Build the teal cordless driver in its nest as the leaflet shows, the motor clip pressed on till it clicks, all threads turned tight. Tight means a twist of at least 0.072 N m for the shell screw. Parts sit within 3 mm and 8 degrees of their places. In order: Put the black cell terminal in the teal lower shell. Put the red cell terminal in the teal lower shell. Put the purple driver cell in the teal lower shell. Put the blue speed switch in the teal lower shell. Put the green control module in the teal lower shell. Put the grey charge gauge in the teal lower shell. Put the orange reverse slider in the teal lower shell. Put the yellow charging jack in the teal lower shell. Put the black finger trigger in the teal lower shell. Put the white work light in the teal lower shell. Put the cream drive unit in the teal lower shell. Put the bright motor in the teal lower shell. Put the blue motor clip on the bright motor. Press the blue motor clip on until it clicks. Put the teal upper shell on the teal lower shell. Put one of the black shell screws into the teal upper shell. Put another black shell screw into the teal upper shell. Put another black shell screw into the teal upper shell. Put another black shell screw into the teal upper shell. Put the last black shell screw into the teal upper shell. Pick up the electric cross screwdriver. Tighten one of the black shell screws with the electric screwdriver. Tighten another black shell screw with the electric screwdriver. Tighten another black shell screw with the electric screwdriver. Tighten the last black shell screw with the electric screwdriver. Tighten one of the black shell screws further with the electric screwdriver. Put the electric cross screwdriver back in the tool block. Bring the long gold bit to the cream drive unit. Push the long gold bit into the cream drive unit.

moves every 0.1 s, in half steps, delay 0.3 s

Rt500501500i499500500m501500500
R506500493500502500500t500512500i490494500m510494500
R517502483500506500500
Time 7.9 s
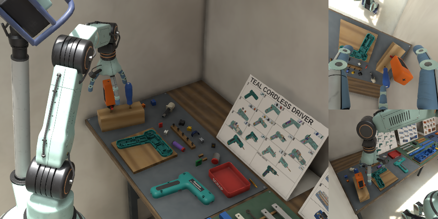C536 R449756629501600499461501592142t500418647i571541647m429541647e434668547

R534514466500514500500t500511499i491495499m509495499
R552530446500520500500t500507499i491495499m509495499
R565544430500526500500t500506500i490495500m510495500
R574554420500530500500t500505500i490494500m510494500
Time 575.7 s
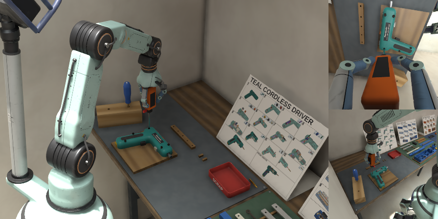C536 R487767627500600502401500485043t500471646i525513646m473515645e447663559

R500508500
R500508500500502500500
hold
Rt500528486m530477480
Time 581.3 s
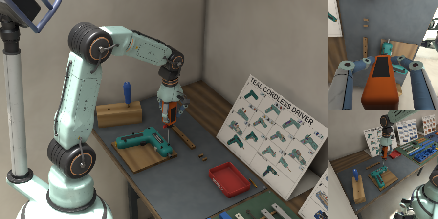C536 R506765600500600502401501483043t500470646i524513646m473514646e447660550

hold
R500502500
R500506500
R500508500
R499508498
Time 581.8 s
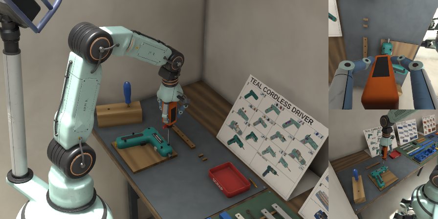C536 R506765601500600502401501483043t500470646i525513646m473514646e447660550

hold
R500508500
Ri470481482m529478482
R500508500500502500500
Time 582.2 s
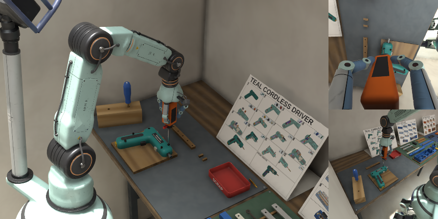C536 R506766601500600502401501483043t500470646i526512646m474515645e447660550

hold
hold
hold
hold
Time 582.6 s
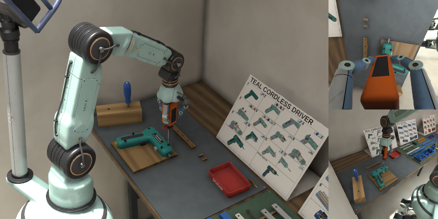C536 R506766600501600502401501484043t500470646i526512646m474515645e447660550

Rm528477482
hold
hold
hold
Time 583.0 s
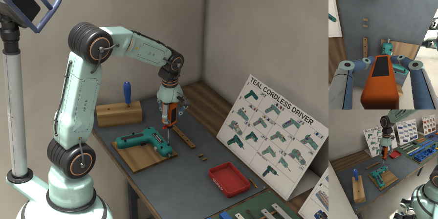C536 R506766600501600502401501484043t500470646i526512646m474515645e447660550

R500508500500502500500
hold
hold
Ri470482482m528477482
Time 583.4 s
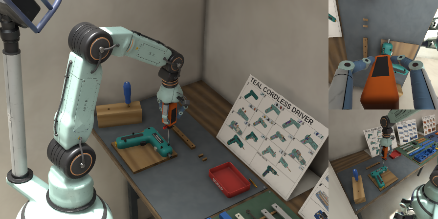C536 R506766600501600502401501484043t500470646i525512646m474514645e447660550

hold
hold
hold
hold
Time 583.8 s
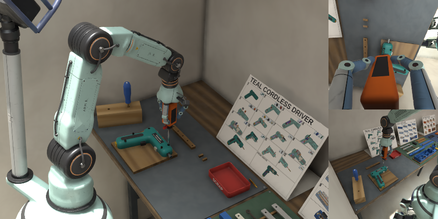C536 R506766600501600502401501485043t500470646i525512646m474514645e447660550

hold
R499508503500502500500
hold
hold
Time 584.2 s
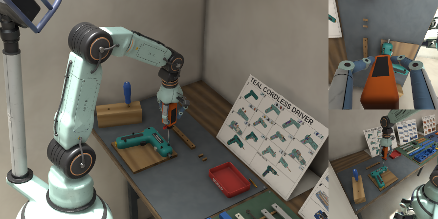C536 R506766600501600502401501485043t500470646i525512646m474514645e447660550

R500506500
hold
R500508500
Rt500530485i470482482m528476482
